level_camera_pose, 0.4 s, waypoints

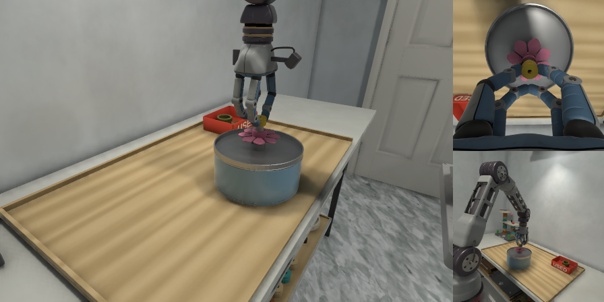R 62 190 566, 1 100 0, -56 0 -83, 20, tips 19 -15 146, 18 20 147, -18 4 142, -18 -5 142. Base. Camera 362, 1 44 90, 100 -1 0
R515548391501600500444500417020t500500500i500500500m500500500r500500500 B500500500

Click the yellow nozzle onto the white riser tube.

R515549391500600500444500417005t500538475i500445458m500461466r500539467
